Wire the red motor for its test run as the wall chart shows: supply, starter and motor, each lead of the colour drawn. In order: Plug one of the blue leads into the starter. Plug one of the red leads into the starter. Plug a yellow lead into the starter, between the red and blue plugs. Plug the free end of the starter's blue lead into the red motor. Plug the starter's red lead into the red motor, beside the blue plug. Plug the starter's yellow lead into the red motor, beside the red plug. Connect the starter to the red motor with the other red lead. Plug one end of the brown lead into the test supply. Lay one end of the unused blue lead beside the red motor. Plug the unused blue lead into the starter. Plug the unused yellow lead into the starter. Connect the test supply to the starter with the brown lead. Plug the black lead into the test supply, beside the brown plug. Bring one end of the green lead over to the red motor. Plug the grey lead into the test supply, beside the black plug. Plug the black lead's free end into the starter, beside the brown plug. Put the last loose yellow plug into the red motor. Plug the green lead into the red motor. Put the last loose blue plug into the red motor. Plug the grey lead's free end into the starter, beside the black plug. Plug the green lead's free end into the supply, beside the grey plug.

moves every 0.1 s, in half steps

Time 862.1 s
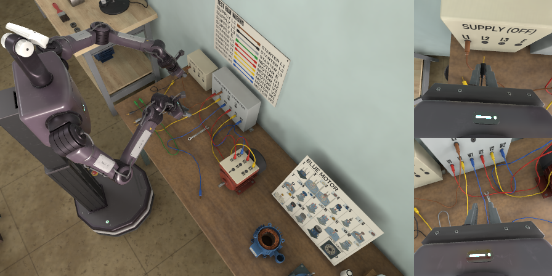C561 R475834473554581525542500409023e402817384 L465860557540586530559501419012e366775549

L506516504501498497500
L502506499
hold
hold
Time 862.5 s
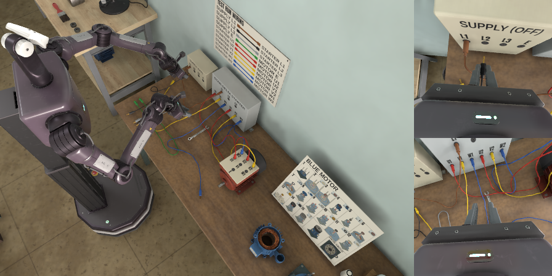C561 R475834473554580525542500409023e402817384 L467863557541586531560501420012e367777548

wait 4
L499496498
hold
hold
hold
L503498501e513494494
L507498505
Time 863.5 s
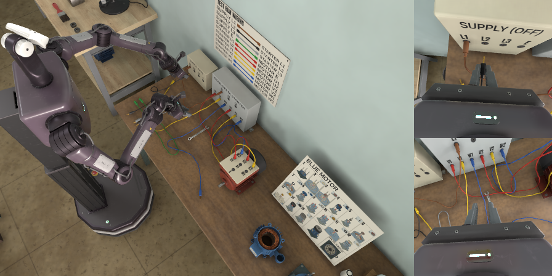C561 R475834473554580525542500409023e402817384 L467863558541586531560501420012e367776548

L514496511
L520496513
L520496513
L517498512500500500500
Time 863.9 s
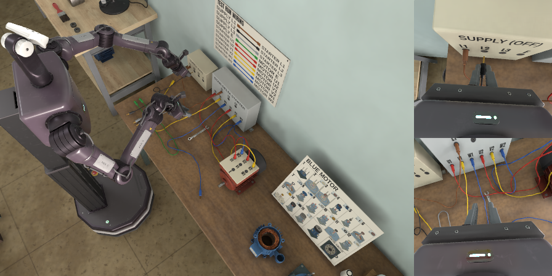C561 R475834473554581525542500409023e402817383 L471862561540586531560501420012e371776545

L513496509
L511496508
L507498505
L506496504
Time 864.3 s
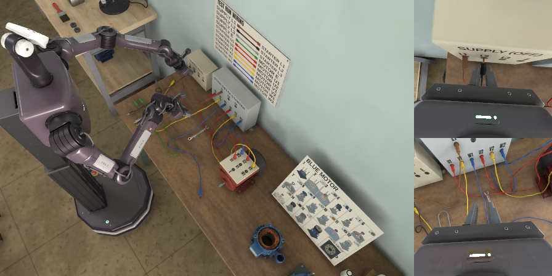C561 R475834473554580525542500409023e402817383 L474863563540586530560500420012e374776543

hold
hold
hold
L510498506
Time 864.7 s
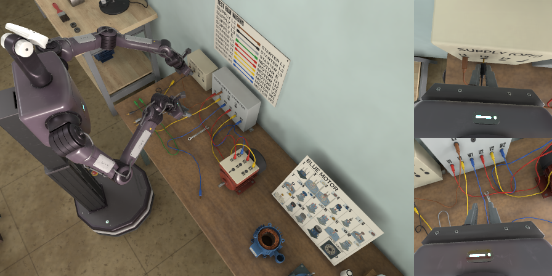C561 R475834473554580525542500409023e402817384 L474863563540587530560501420012e375776542

L520498513
L520498514
L525496519
L525496519
